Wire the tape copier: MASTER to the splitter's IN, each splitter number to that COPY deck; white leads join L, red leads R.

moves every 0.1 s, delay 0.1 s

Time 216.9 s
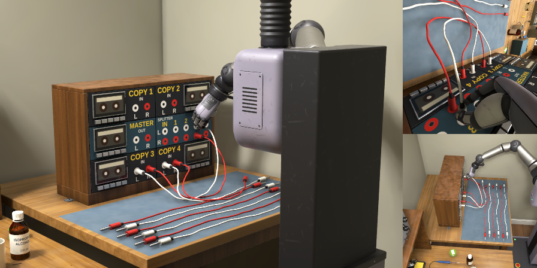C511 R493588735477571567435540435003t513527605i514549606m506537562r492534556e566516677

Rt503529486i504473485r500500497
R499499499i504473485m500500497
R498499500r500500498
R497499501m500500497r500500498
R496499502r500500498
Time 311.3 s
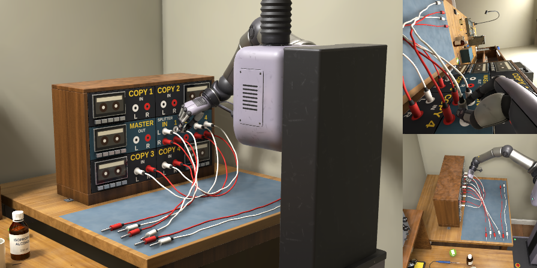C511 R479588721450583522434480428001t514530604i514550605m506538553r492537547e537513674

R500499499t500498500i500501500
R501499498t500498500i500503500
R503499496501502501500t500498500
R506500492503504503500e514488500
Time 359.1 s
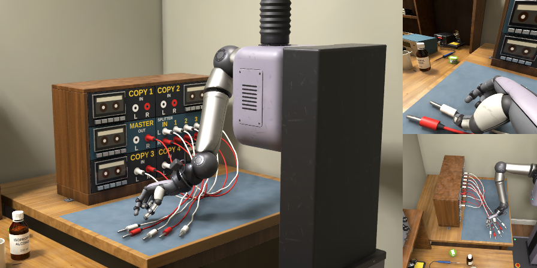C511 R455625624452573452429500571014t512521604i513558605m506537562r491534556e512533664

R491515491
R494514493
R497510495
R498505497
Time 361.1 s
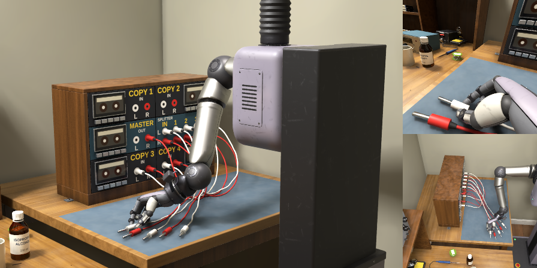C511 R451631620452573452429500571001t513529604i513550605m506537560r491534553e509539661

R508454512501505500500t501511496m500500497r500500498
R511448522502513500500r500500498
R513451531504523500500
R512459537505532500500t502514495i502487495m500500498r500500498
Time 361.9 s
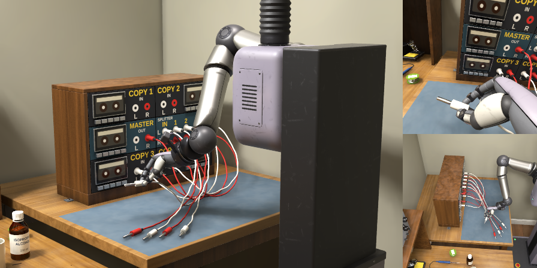C511 R456606639436575484469495595001t513530604i516550605m506537554r491534548e514518663

R509472542506539500500i502476488r500501499
R508472542506540500500t504524489i505477489
R507472542506540500500r500501499
R507472542506540500500
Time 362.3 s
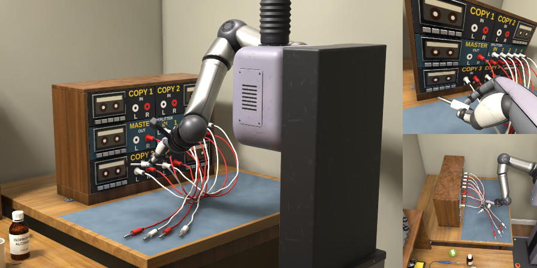C511 R459597654436575516512488599001t513530604i513550605m506538553r491536547e515515663

R507472542506540499500t503521491i504480491e500501500
R505475543506539499500t502519492i503482492
R502479546506538499500t502511496i502490496m500500499
R496488546505531500500i502490497e489503492
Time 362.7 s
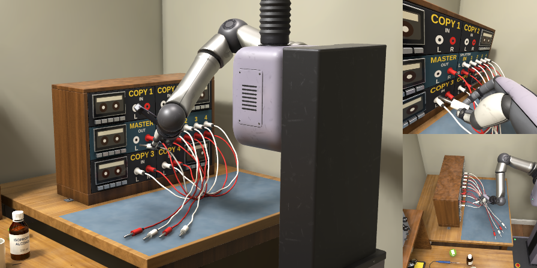C511 R462589669451574546552482584001t514530604i513550605m506538553r491536547e515515663

R488499543504521500500t502510497e487506491
R484508536502512500500t501510497e487510492
R483513529t501511496i502487495
R486512521t501515494i502485494
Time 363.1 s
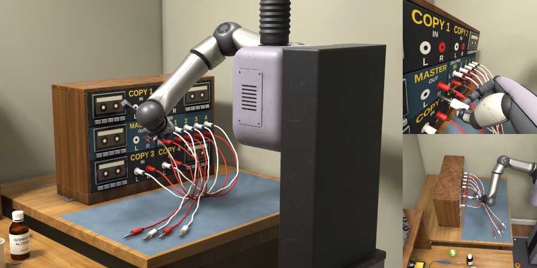C511 R459589683464572559570479568002t515529604i514551605m506538552r491536547e512517661

Rt501513495i502487495
Rt500511496i501490496
hold
hold
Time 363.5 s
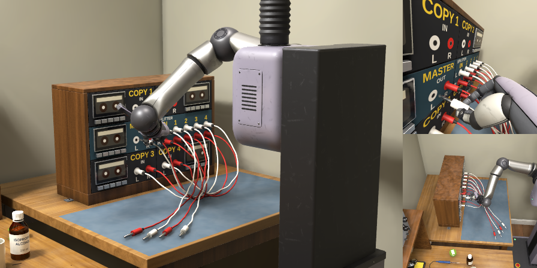C511 R456591687464572560571479567002t514529604i513550605m506538552r491536547e510520660

hold
R497500502498498498500
R493499506496497495500
R489499510495497495500
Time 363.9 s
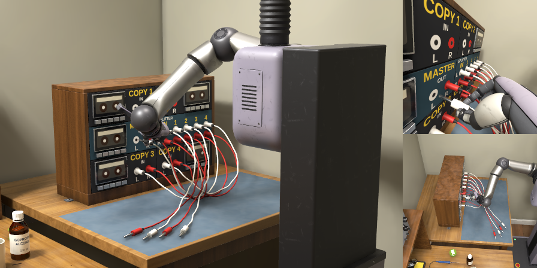C511 R455591687464573559570479568002t514529604i513551605m506538552r491536547e510520660

R487498512
R487499513
R488499512500500500500
R491499508
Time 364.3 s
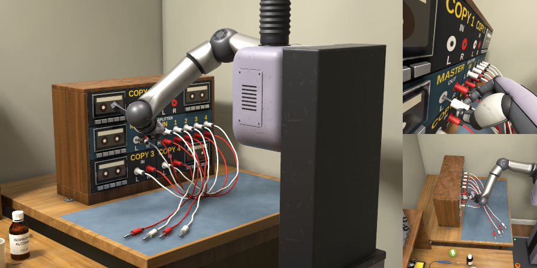C511 R452591691466576555568479570002t514529604i513551605m506538552r491536547e510521660

R494499505t501512496i502488496
Rt502514495i503485495
Rt503517494i503483494
Rt503519492i503480492
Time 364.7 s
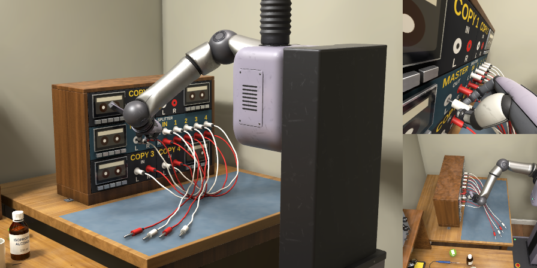C511 R450591693466576555568479570002t513530604i514551605m506538552r491536547e509522660

Rt504522491i504478490
Rt502511496i500488495
R499500499t499500500i497500500
R501500498t500499500i499502500
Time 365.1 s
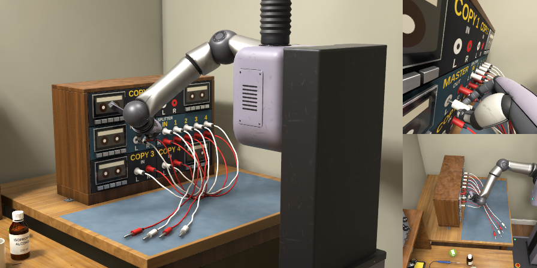C511 R450591693466576556568479570002t513529604i514550605m506538552r491536547e509522660

R502500497t501498500i499503500
R505500495
R509500490
R511500489
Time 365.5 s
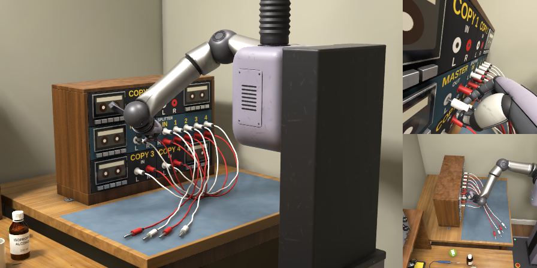C511 R451591692466576555568479570006t513527604i513554605m506538552r491536547e509522660

R508499491t500498500m500499503r500499503
Rm500499505r500499504
Rr500498505
Rt500499500m499500504r500499504
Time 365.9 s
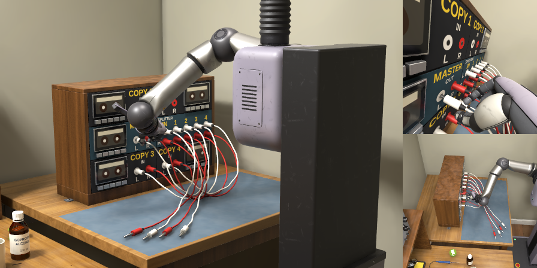C511 R453591690466576556568479570007t513526604i513554605m506537556r491535550e510520660

Rr500499504
Rt500503500i500497500m500500505r500500503
Rt500504500i500496500m500500504
Ri500496500m500500503r500500501
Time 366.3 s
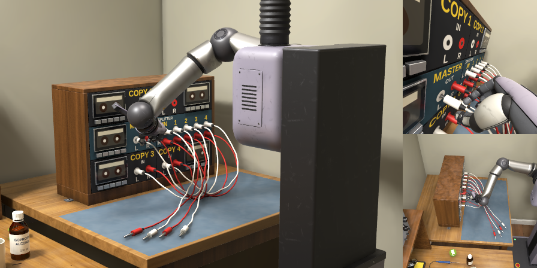C511 R453591690466576555568479570005t513526604i513553605m505536560r491534555e510520660

Rt499504500i500496500
Ri500496500
Rt500503500i501496500
Rt500504500i500501500
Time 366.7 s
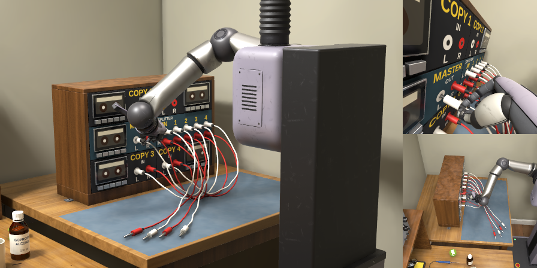C511 R453591690466576556568479570000t512530604i513549606m505536562r491534555e510520660

Rt501503499i501496499
Rt501509497i502489496m500500498r500500498
Rt502515493i503482492m500500497
R500500500t502517493i503481492r500500497
R496500503m500500497
R492499508r500500498
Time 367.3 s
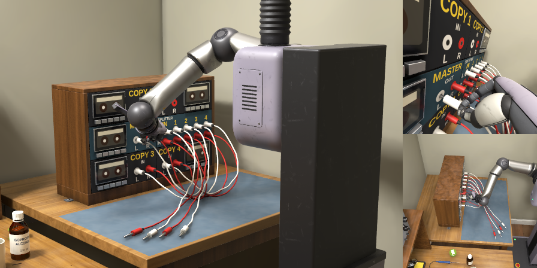C511 R453591690466576556568479570000t513532604i514546605m505537559r491534553e510520660

R489499511m500500497r500500498
R487500514r500500498
R488501512
Rt503517493m500500498r500501498
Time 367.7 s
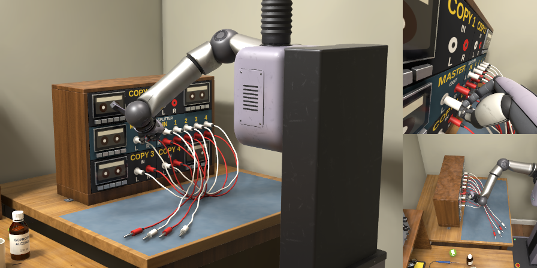C511 R451591692466576555568479570000t511532604i514546605m505537556r491534550e510521660

hold
R494501506
Rm500501498r500501498
hold
R496501504t504515494i503485493m500500499r500500499
R499501501t503504498i501495497m500499503r500499503
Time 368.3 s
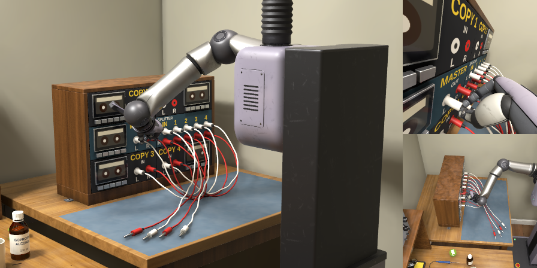C511 R451591692467576555568479570000t511532604i514547605m505538553r491536547e509522660

R500501499t502493500i499507499m500498505r500500506
R501501498t501489501i498511501m500500505r500499506
R504496494t501488501i499512501m500500503r500499505
R509486487t500493501m500500502r500499503
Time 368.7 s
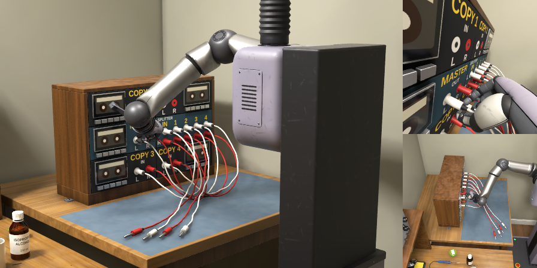C511 R451592692466576555568479570008t513525604i513555605m505536558r491534553e509521660

R513481475499495500500t500498500i500502500m500500502
R515484462498486501500i500499500
R515495452496475501500m500500502
R512508448495467501500
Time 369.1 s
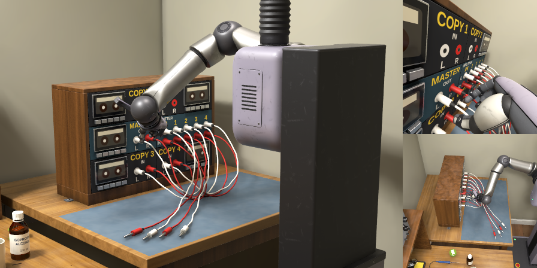C511 R454587684461576552562480576014t513520604i513559605m505536561r491534555e512516661

R510518447495462501500
R507523447494460501500
R506525447494459501500
R506526447494458501500
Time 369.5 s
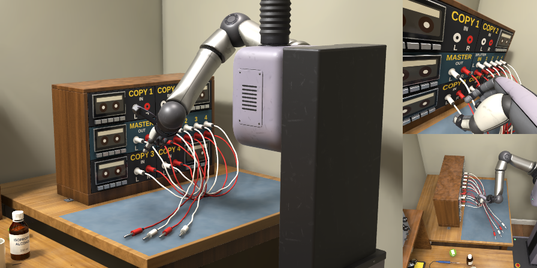C511 R457592667444578528527485595014t513521604i513558605m506536562r491534555e517511663

R506526448494458501500e508507509
R505526448493458501500
R504526448493458501500
R504526448493458501500
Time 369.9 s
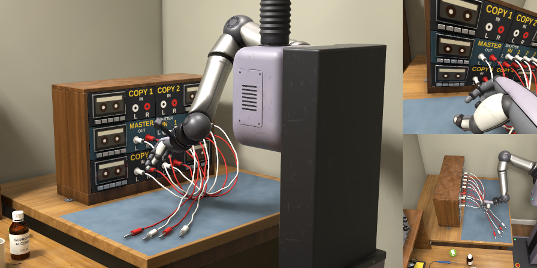C511 R458601650438578495482492598014t513521604i513558605m506536562r491534555e519512665

R504526448494458501500
R503526448494458501500
R502529449494460502500
R500535451495463501500
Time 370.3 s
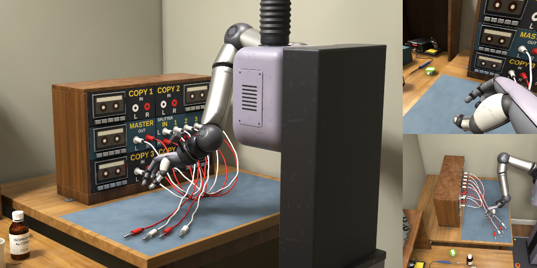C511 R459609632447576462440498580014t513521604i513558605m506536562r491534555e520517667

R498538458496471501500
R496538470498482501500
R495530482
R497518491
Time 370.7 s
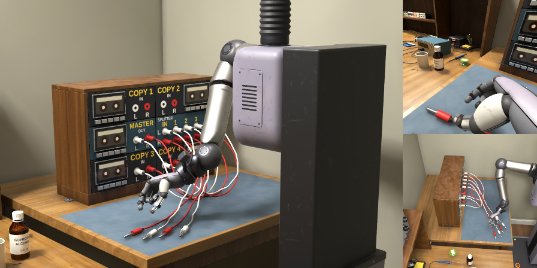C511 R459621620460573445419500559014t513521604i513558605m506536562r491534555e517528668

R498508496
hold
R500500500500500500500
hold
hold
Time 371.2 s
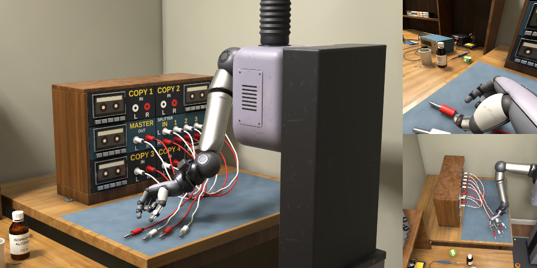C511 R458624618460573444418500558014t513521604i513558605m506536562r491534555e516533667

R496503494
R492507489
R490512487
R490515487
R492515490
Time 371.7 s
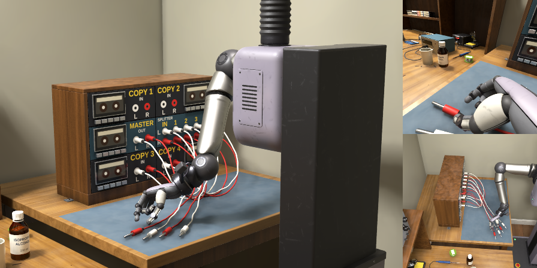C511 R457626616460573444418500558014t513521604i513558605m506536562r491534555e514535665

R495514492
R497510495
hold
hold
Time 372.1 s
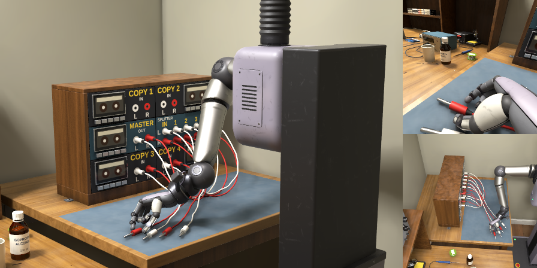C511 R454631613460573444418500558014t513521604i513558605m506536562r491534555e511540663

hold
Rt500504500i500496500
Ri500495500
Rt499505500i500495500
Rt499504500i500494500
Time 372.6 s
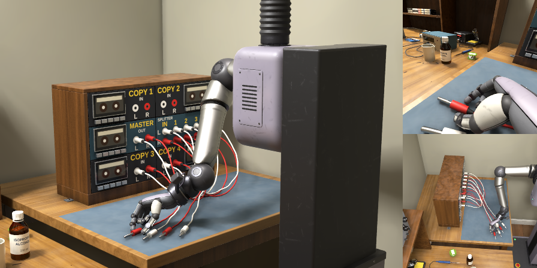C511 R454631613460573444418500558010t513523604i513556606m506536562r491534555e511541663

Rt499504500i500494500
Rt499505500i500494500
Rt499505500i501493500
Rt500506498i501492497
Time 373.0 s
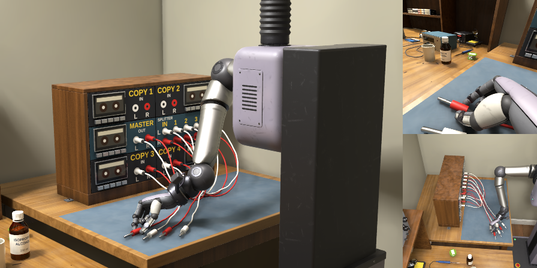C511 R454631613460573444419500558004t513527605i513551606m506536562r491534555e511541663

Rt501516494i503483492m500500498r500500498
Rt502525489i505475487m500500497
R500498499t502527488i505475487r500500497
R500487501t502527487i505475487m500500497
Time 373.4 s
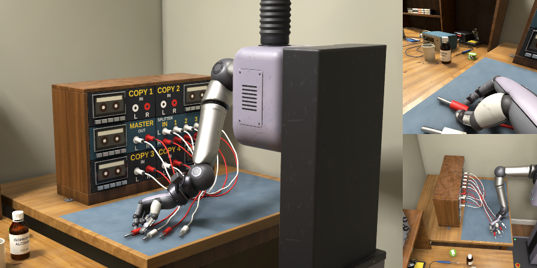C511 R454631613460573444418500558002t514527605i513548605m506536560r491534554e511541663

R502473503t501520492i503481492r500500498
R506456512501504500500t501512496i502488496m500500497r500500498
R510444521501510500500i501487495r500500498
R513440534503521500500t503512496m500500497r500500498
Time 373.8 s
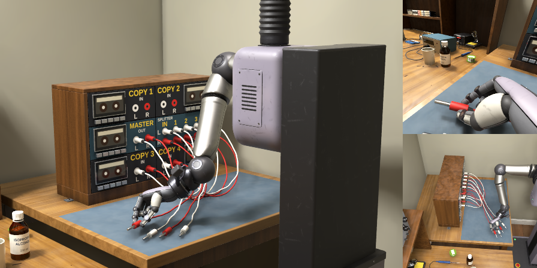C511 R455625614460573445419500559002t512529604i516549606m506536557r492534551e512535664

R514443543504530500500t503515495i502483493r500501498
R515447550505538500500t503518494i503481492r500501498
R515450553506541500500t503520492i504479491m500501498r500501498
R515452554506543500500t504523491i504477489
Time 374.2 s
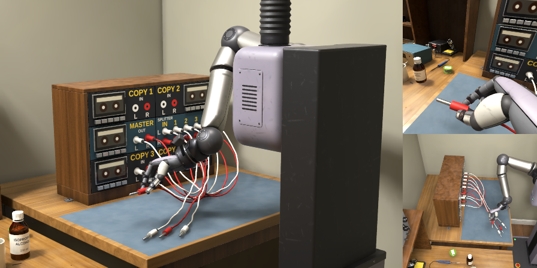C511 R459607627447575460438498578002t513528604i514549606m506537554r491535549e519518666

R514452553507543500500t505525489i503475487r500501499
R513452554506543500500t505526488i505474486
R512452554507543500500
R512452554506544500500
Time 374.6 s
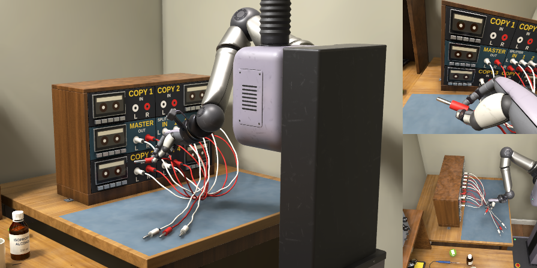C511 R463591646436576493480492598002t513528604i513548606m506538553r491536547e525506665

R511453553506544500500
R511452553506544500500e510485496
R510453553506543501500
R508455555506542501500
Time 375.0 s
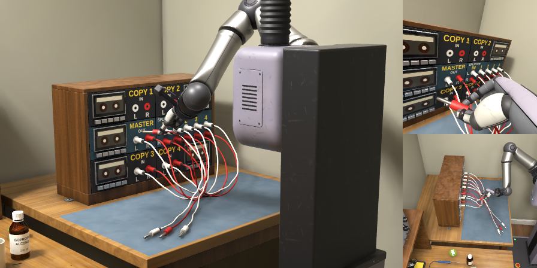C511 R467576664441575528526485595002t514528604i513548606m506538553r491536547e529499664

R504461556506540500500
R495477552505531500500
R487494547503520500500t502519493i504481492
R483508538502510500500t501516494i503484493
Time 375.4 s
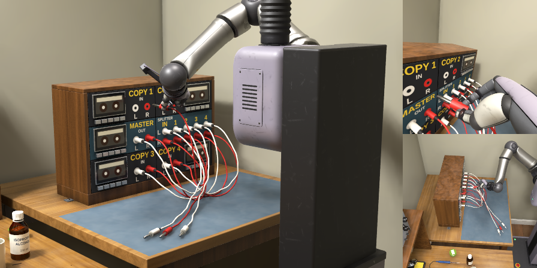C511 R469564683459573555564480574002t514528604i513548606m506538553r491536547e529497663

R483513530t501519493i503481492
R488510518t501521491i504478490
Rt501519493i502480491
Rt502512496i499486494
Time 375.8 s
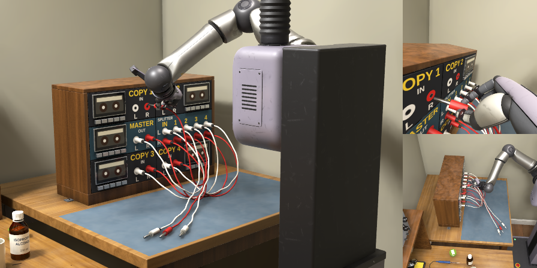C511 R464567694464572559571479568002t513529604i517549606m506538553r491536547e525502663

Rt503512496i500487495
hold
hold
hold
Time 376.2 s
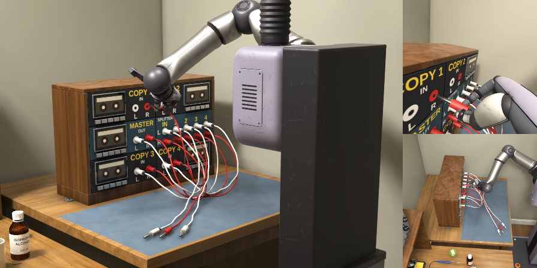C511 R463567695464572560570479568003t514528604i513549606m506537553r491536547e524502663

R499499500497502497500
R497499502494503494500
R495499505493503493500
R493499507494503494500
